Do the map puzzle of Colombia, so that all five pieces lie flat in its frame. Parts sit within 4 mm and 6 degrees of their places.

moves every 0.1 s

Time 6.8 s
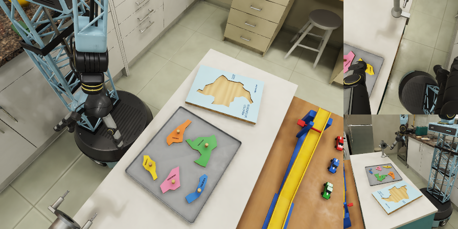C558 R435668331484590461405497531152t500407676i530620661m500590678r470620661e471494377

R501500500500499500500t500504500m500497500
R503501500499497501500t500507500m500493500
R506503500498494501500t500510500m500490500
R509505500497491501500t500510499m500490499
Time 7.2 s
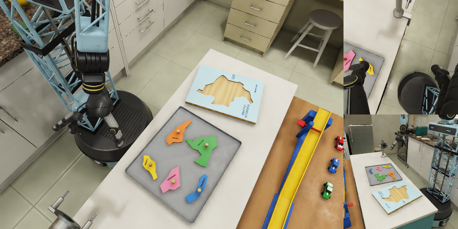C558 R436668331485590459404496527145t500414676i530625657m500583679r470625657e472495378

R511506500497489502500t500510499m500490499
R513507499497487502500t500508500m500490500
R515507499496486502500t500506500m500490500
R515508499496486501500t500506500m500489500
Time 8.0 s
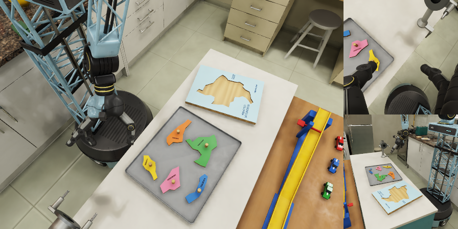C558 R448674329499585447401493490100t500433676i530625657m500556678r470625657e483506379

R516510499495487500500t500508500m500488500e513519499
R517511498495486500500t500509500m500488500
R517512498496486500500t500510500m500488500
R518512498495486500500t500510500m500488500
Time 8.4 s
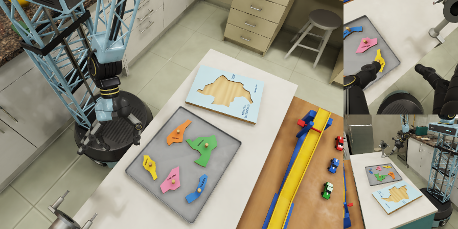C558 R455679328509581442405490472076t500442676i530625657m500542678r470625657e488514378

R518513498495487499500t500509500m500489500
R518514498495486499500t500509500m500489500
R518514497495487499500t500510500m500488500
R517515497495487498500t500511500m500495500
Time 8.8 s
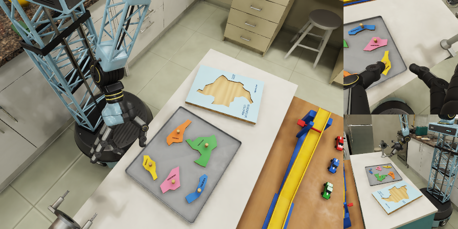C558 R463684327521577440412489455052t500453676i530625657m500528678r470625657e492524377

R517516498494487497500t500512500m500495500e510532496
R516517498494486497500t500512500m500497500e510535496
R517519497494487497500t500512500
R516520497494487497500t500512500
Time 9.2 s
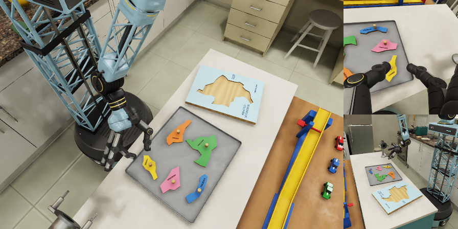C558 R471691326535572439421487440034t500466676i530625657m500524678r470625657e496537376

R514522498494488496500t500505498i500499501m500491497r500499501
R513524498494488496500t500501500i500499500m500499500r500499500
R511525498494489496500t500503500m500502501e502544494
R507525498495491496500t500505499m500497499e500542494
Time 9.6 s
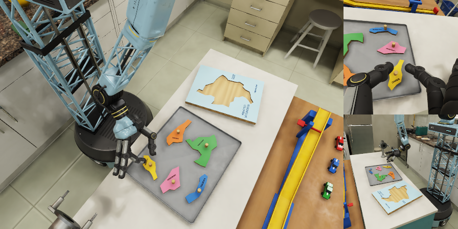C558 R477700325548565441432485429026t500471676i530621660m500521678r470621660e497553373

R504522500497494496500t500511497i500499501m500486495r500499501e499534495
R501517500498497497500t500501500i500505495m500502500r500505495
R500510500t500499501i500504497m500507502r500504497
Ri500505496r500505496
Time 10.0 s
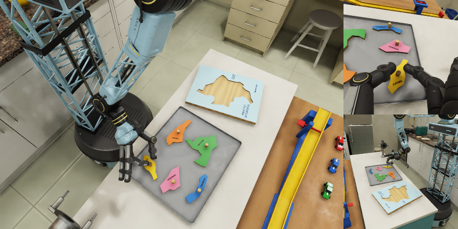C558 R478707325554561441435485425019t500477675i530620661m500519677r470620661e496564371

Ri500505496r500505496
hold
hold
R500501500
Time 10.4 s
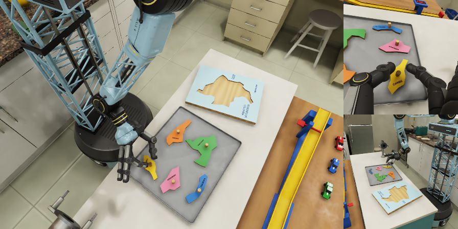C558 R478707325554561441435485425024t500475676i530624658m500523678r470624658e496564371

R499503500
R499506500
R499509500
R499512500
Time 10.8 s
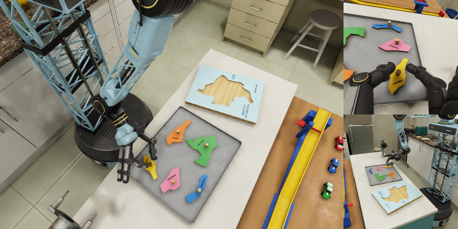C558 R478710325554561441435485425024t500475676i530624657m500523678r470624657e496566371

R499514500
R500514500
R500513500
R500509500t500503500m500497500
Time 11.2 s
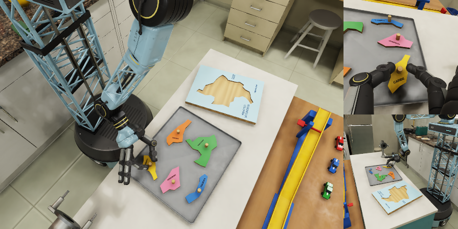C558 R477715325554561441435485425024t500475676i530624657m500523678r470624657e495572370

R500504500t500504500m500496500
Rt500504500m500496500
Rt500504500m500496500
Rt500504500m500496500
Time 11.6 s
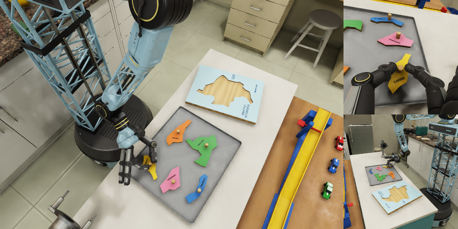C558 R477716325554561441435485425017t500479676i530624657m500519678r470624657e494573370

R500501500t500504500m500496500
Rt500504500m500496500e503501503
Rt500501500m500497499
Rt500505498i500497503m500491496r500497503
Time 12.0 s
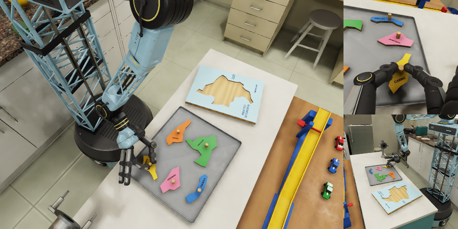C558 R477717325554561441435485425011t500482676i530624657m500516678r470624657e495573370

Rt500509496i500493506m500484493r500493506
R500494500t500510496i500493506m500483493r500493506
R500484501t500511496i500492506r500492506
R507475506i500492506r500492506
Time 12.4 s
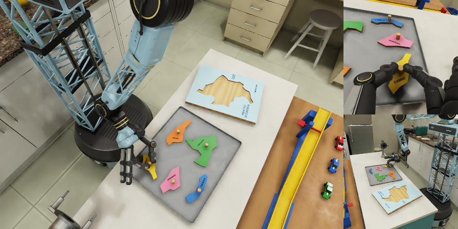C558 R477715325554561441435485425008t500483675i530618663m500515677r470618663e495571370

R518470514i500492506r500492506
R530473523t500510496i500492505r500492505e520468525
R539480531500501501500i500492505r500492505e524471533
R545487536e525475537
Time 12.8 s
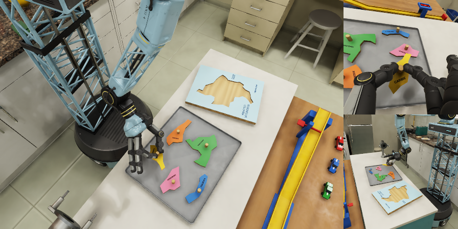C558 R488704334553561441435485426008t500483675i530607670m500515677r470607670e502558379

R547491537500501500500i500493504r500493504e523479537
R546494538e521485537
R546496538500501500500e519485536
R547496537500501500500i500497501r500497501e517486536
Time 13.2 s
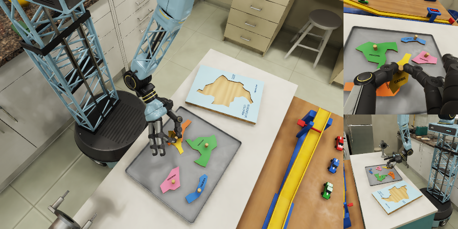C558 R506701349552561440434485427008t500483675i530601674m500515677r470601674e511550394

R547497537500501500500e516487537
R546498538500501500500i500497501r500497501e515489538
R547498538501501500500i500496502r500496502e513489537
R547499538501501500500e512489537
